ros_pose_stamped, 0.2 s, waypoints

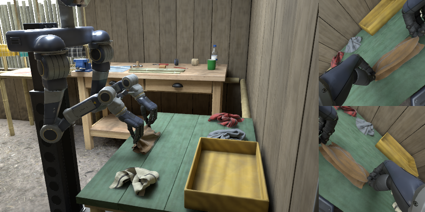R 369 -92 68, -2 3 -100, 99 14 -1, 0, tips 15 43 124, 21 54 126, 4 44 124, -12 47 122, -28 49 109. L 367 106 67, -2 -3 -100, -98 17 1, 0, tips 12 -40 124, 17 -51 126, 4 -49 125, -12 -47 122, -28 -49 109. Base. Camera 776 -1149 580, -26 92 -30, 97 26 -2
right_pose: {position: {x: 0.3689, y: -0.0918, z: 0.0684}, orientation: {x: -0.655, y: -0.755, z: -0.006, w: 0.018}}
right_gripper: {position: 0.0000}
right_thumb: {thumb_x: 0.0147, thumb_y: 0.0426, thumb_z: 0.1241}
right_index: {index_x: 0.0211, index_y: 0.0536, index_z: 0.1264}
right_middle: {middle_x: 0.0042, middle_y: 0.0441, middle_z: 0.1240}
right_ring: {ring_x: -0.0124, ring_y: 0.0469, ring_z: 0.1217}
right_little: {little_x: -0.0278, little_y: 0.0488, little_z: 0.1094}
left_pose: {position: {x: 0.3668, y: 0.1058, z: 0.0674}, orientation: {x: 0.643, y: -0.766, z: 0.006, w: 0.019}}
left_gripper: {position: 0.0000}
left_thumb: {thumb_x: 0.0116, thumb_y: -0.0404, thumb_z: 0.1244}
left_index: {index_x: 0.0172, index_y: -0.0510, index_z: 0.1255}
left_middle: {middle_x: 0.0045, middle_y: -0.0490, middle_z: 0.1248}
left_ring: {ring_x: -0.0125, ring_y: -0.0466, ring_z: 0.1221}
left_little: {little_x: -0.0276, little_y: -0.0489, little_z: 0.1091}
base: {forward: 0.0000, left: 0.0000, turn_left: 0.000}

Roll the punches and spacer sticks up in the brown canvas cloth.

right_pose: {position: {x: 0.3939, y: -0.0945, z: 0.0905}, orientation: {x: -0.651, y: -0.759, z: -0.019, w: 0.008}}
right_gripper: {position: 0.0005}
right_thumb: {thumb_x: 0.0178, thumb_y: 0.0648, thumb_z: 0.1138}
right_index: {index_x: 0.0196, index_y: 0.0376, index_z: 0.1198}
right_middle: {middle_x: 0.0049, middle_y: 0.0397, middle_z: 0.1214}
right_ring: {ring_x: -0.0124, ring_y: 0.0468, ring_z: 0.1217}
right_little: {little_x: -0.0277, little_y: 0.0496, little_z: 0.1094}
left_pose: {position: {x: 0.3929, y: 0.1058, z: 0.0900}, orientation: {x: 0.637, y: -0.771, z: 0.018, w: 0.008}}
left_thumb: {thumb_x: 0.0177, thumb_y: -0.0651, thumb_z: 0.1136}
left_index: {index_x: 0.0196, index_y: -0.0356, index_z: 0.1189}
left_middle: {middle_x: 0.0048, middle_y: -0.0434, middle_z: 0.1217}
left_little: {little_x: -0.0280, little_y: -0.0485, little_z: 0.1091}
base: {forward: 0.0004, left: 0.0004, turn_left: 0.000}
